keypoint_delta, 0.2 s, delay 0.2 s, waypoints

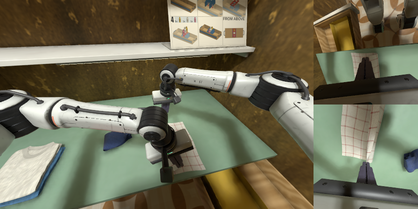R 42 414 423, -3 99 14, -98 0 -19, 2. L 85 419 171, 35 93 6, -92 36 -18, 2. Base. Camera 621, 0 62 78, 100 0 0

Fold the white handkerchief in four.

R560544512495500499504500501 L543544507527490506518489504 B500500500
